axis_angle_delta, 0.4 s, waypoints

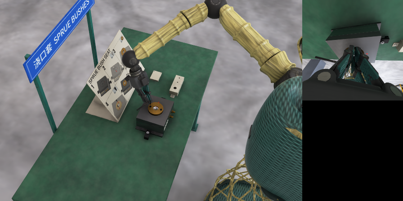R 715 -130 135, -44 24 -87, -48 -88 0, 4. Camera 391 901 1477, 17 -60 -78, -95 -31 2

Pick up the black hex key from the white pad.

position: 0.0 0.0 -0.2; rotation: 0.86 -0.50 -0.06 0.3; gripper: 0.0
